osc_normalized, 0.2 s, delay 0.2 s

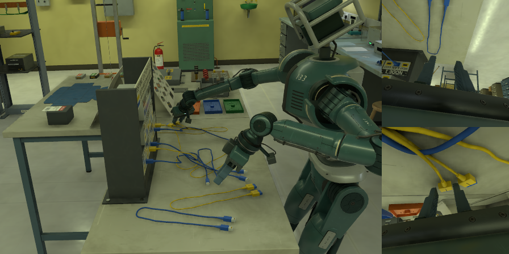R 586 -575 881, 34 -55 -76, 85 52 0, 31. L 420 370 1059, 56 -14 -82, 26 97 1, 37. Base. Camera 481 1387 1615, 2 -93 -37, -100 0 -3

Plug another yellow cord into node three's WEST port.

[-0.003, 0.007, -0.018, -0.050, -0.032, 0.000, 0.31, 0.000, 0.000, 0.000, 0.000, 0.000, 0.000, 0.32, 0.000, 0.000, 0.000]
